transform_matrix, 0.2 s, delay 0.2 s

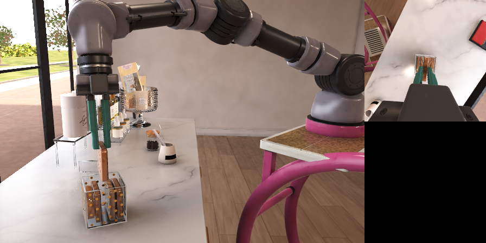R 412 660 167, -19 7 -98, 36 93 0, 11. Camera -123 953 358, 70 -68 -24, -69 -72 2
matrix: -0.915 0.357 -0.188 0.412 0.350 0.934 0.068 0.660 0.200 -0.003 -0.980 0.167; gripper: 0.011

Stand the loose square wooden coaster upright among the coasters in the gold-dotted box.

matrix: -0.915 0.357 -0.187 0.413 0.350 0.934 0.071 0.660 0.200 -0.001 -0.980 0.161; gripper: 0.000
